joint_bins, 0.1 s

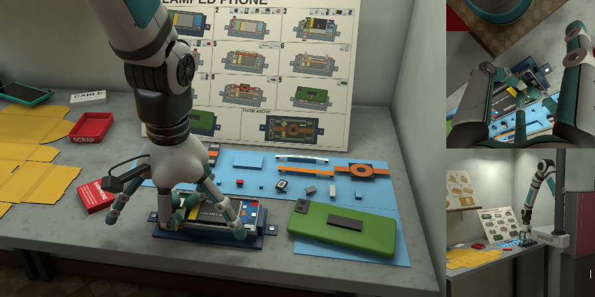R joints 0 28 125 0 27 -14, 479 -2 31, 0 0 -100, 97 24 0, 23, tips 0 -19 132, 102 -33 138, 12 16 133, -12 16 133, -102 -33 138. Torso joints 689. Base. Camera 81 -281 485, 74 37 -57, 42 -91 -4

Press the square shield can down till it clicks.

128 126 129 128 129 128 39 128 128 128 128 128 128 128 128 128 128 128 128 128 128 128 128 128 128 128
